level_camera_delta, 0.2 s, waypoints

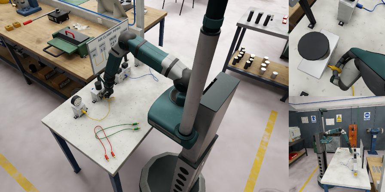R -303 1066 991, -61 74 -28, 50 64 58, 2, tips 18 33 107, 19 55 109, 7 46 62. Base. Camera 1105, 0 72 69, 100 0 0

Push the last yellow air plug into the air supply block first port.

R496500502500501500498t501511493i504484489m500499501 B500500500
